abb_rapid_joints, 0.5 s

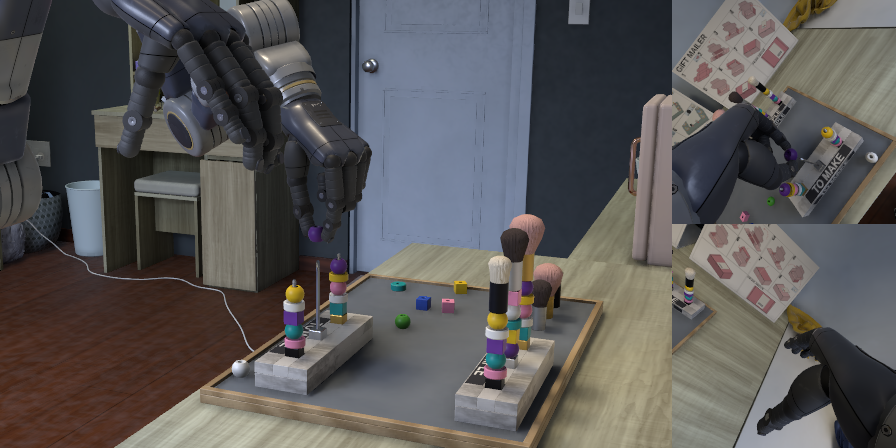R joints 0 28 12 119 2 -111 -12, 460 -245 1098, 0 0 -100, 100 0 0, 96, tips 15 -12 123, 21 106 124, 4 106 125, -13 107 122, -28 104 102. L joints 59 26 -92 115 15 -76 20, 421 77 966, 0 0 -100, -92 40 0, 7, tips 16 -30 124, 16 -59 126, 7 -44 67, -10 -42 59, -22 -41 54. Torso joints 698. Base. Camera 822 -856 1198, -37 90 -22, 92 38 1
T_ROB_R: MoveAbsJ [-0.1,28.3,12.4,119.2,1.8,-110.6,-11.6], vmax, fine, tool0;
T_ROB_R: g_MoveTo 96.0;
T_ROB_R: Set_thumb [14.9,-12.0,123.1];
T_ROB_R: Set_index [21.1,105.6,124.2];
T_ROB_R: Set_middle [3.9,106.3,125.3];
T_ROB_R: Set_ring [-12.5,106.7,121.6];
T_ROB_R: Set_little [-28.2,104.4,102.2];
T_ROB_L: MoveAbsJ [59.0,25.6,-92.0,114.7,15.1,-76.3,19.7], vmax, fine, tool0;
T_ROB_L: g_MoveTo 7.0;
T_ROB_L: Set_thumb [15.5,-29.6,124.2];
T_ROB_L: Set_index [16.1,-59.3,125.6];
T_ROB_L: Set_middle [6.6,-43.9,66.8];
T_ROB_L: Set_ring [-9.8,-41.7,59.1];
T_ROB_L: Set_little [-21.6,-40.9,53.6];
Set_torso [698.1];
Set_base [0.0,0.0,0.0];

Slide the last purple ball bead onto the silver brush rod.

T_ROB_L: MoveAbsJ [63.6,24.7,-97.6,111.8,13.5,-71.6,19.5], vmax, fine, tool0;
T_ROB_L: g_MoveTo 0.0;
T_ROB_L: Set_thumb [15.9,-35.3,123.2];
T_ROB_L: Set_index [16.3,-54.0,124.0];
T_ROB_L: Set_middle [6.5,-43.8,67.2];
T_ROB_L: Set_ring [-9.9,-41.7,58.9];
T_ROB_L: Set_little [-21.4,-41.0,53.7];
Set_base [-0.1,0.0,0.0];
